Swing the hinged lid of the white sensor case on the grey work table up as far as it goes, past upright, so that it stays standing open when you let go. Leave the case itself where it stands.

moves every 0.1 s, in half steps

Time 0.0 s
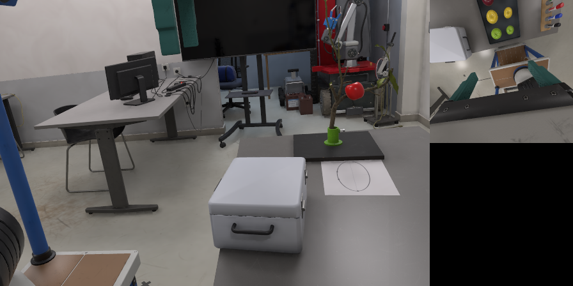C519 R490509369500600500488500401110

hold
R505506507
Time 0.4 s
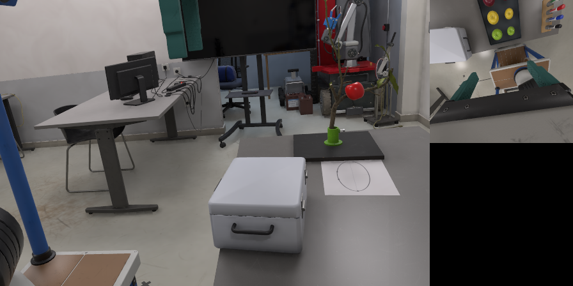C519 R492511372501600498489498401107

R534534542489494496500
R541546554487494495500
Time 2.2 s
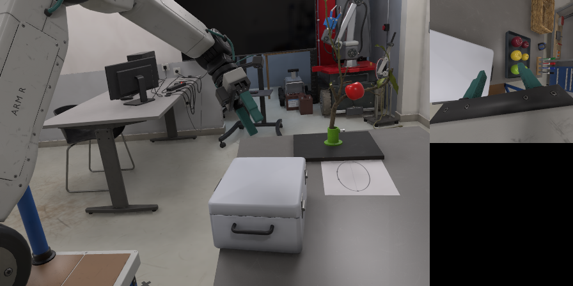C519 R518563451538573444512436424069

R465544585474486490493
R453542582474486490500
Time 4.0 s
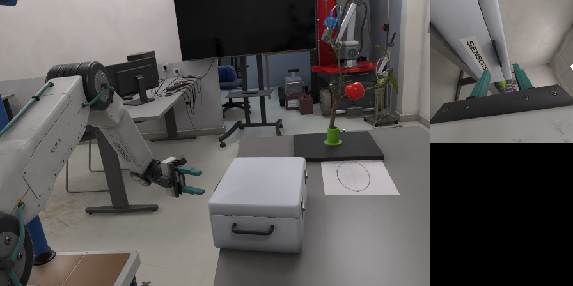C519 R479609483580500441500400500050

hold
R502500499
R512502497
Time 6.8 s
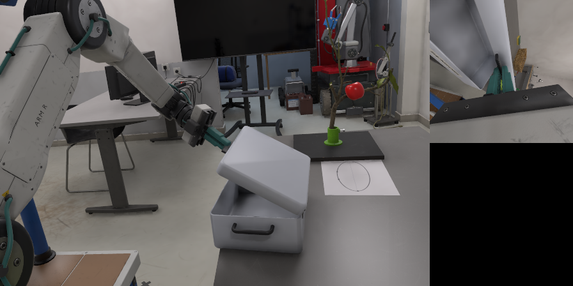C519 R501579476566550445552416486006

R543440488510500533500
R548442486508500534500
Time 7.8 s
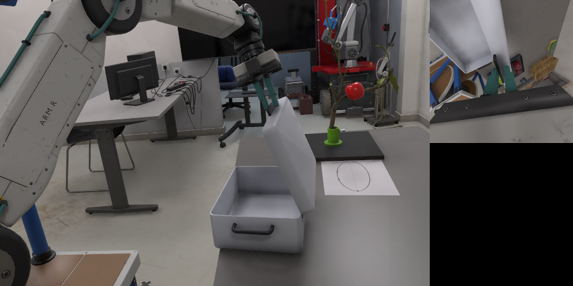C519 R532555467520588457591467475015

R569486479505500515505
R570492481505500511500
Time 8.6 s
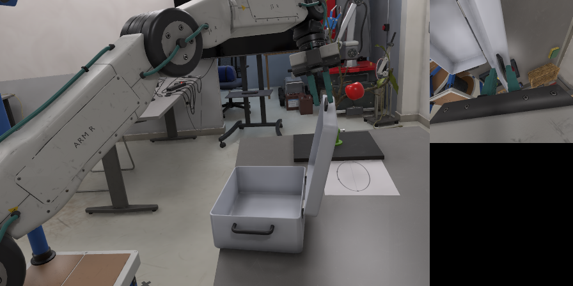C519 R562555459507592461595481474020

R531512491500500500506
R521508493
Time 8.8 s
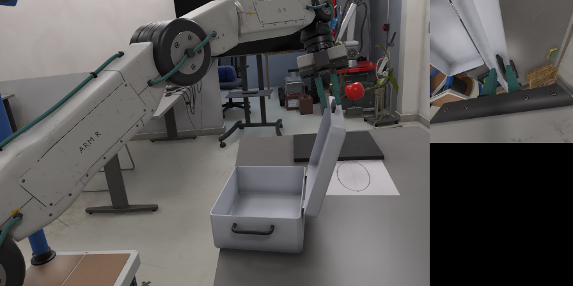C519 R565557458507592461595482474020

R514506496
R506502498
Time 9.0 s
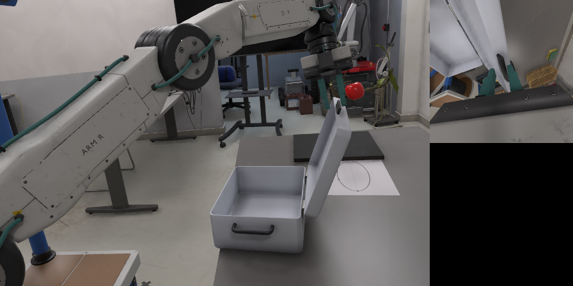C519 R567557458507592461595482473026

R502500499
hold
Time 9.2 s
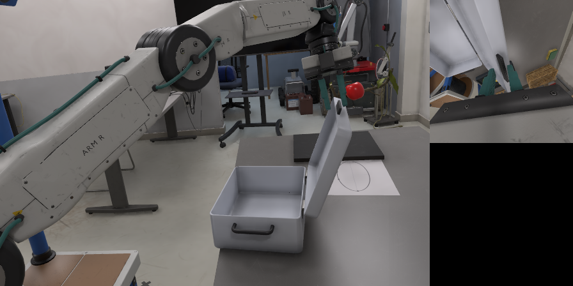C519 R567557457507592461595481473026

hold
hold
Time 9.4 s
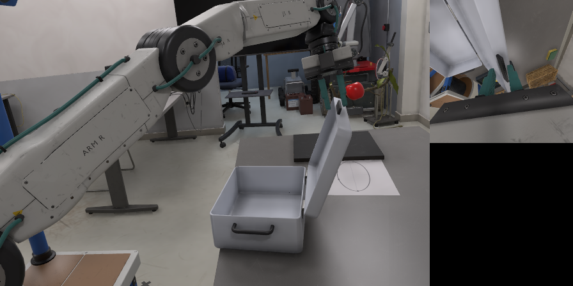C519 R567558458507592461595481474026

hold
R498482501500500500540
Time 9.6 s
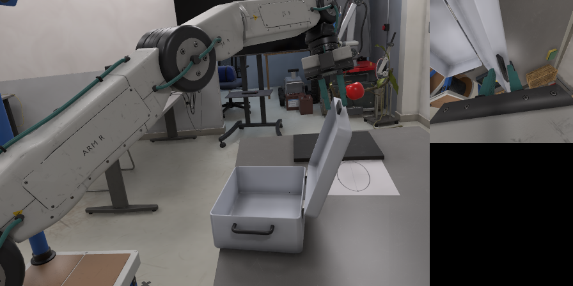C519 R567557458507592461595481474026

R494460502500500500540
R488442498500500500540
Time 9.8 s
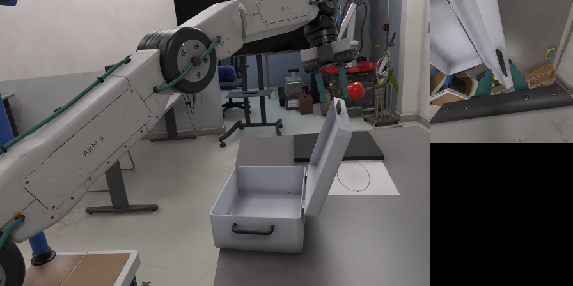C519 R566552458507592461595481474053

R483432490500500500540
R475426482500500500540
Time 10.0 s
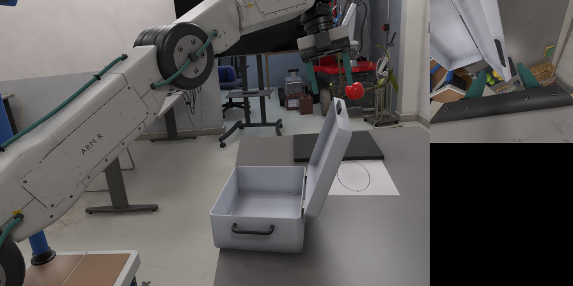C519 R564544456507592461595481474078

R473430477500500500540
R474444476498500501517
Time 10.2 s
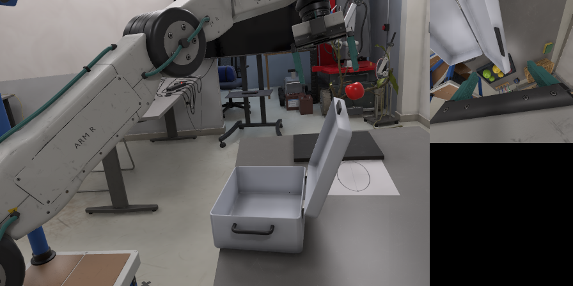C519 R561536454507592461595481474107

R480458478
R488480488
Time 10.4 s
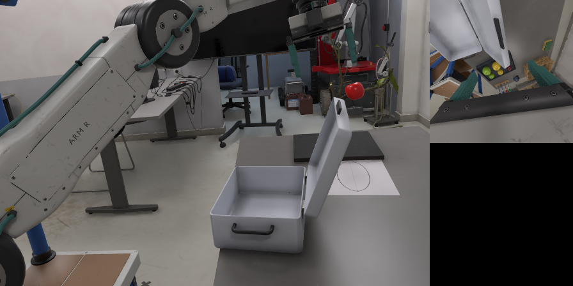C519 R559533452507592461595481474110

R496492495
hold
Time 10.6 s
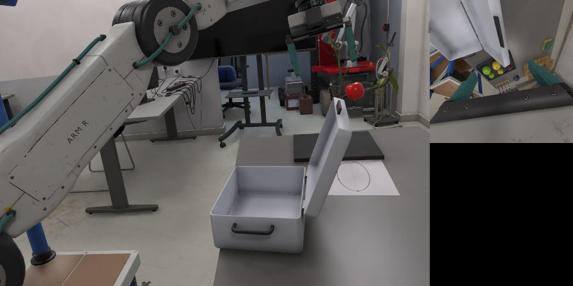C519 R559533452507592461595481474110

hold
hold
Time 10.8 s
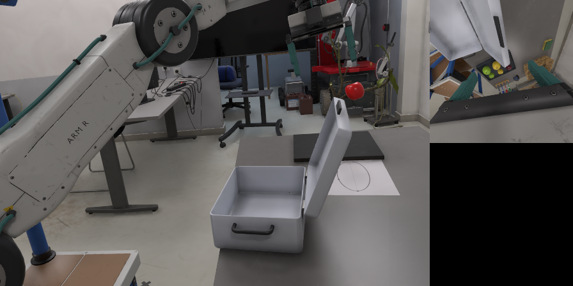C519 R559533452507592460595481474110

hold
hold
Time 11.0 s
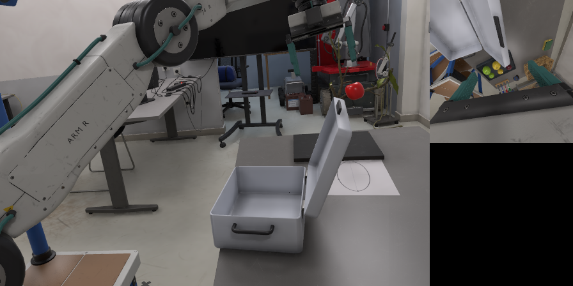C519 R559533452507592460595481474110

hold
hold
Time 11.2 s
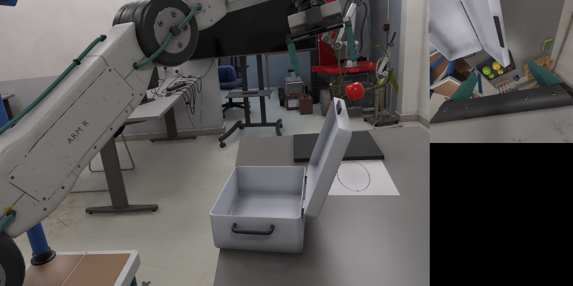C519 R559533452507592460595481474110

hold
hold
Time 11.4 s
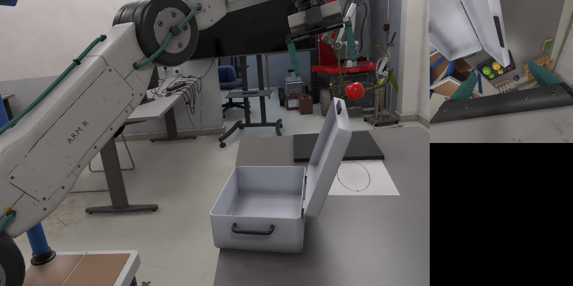C519 R559533452507592460595481474110

done
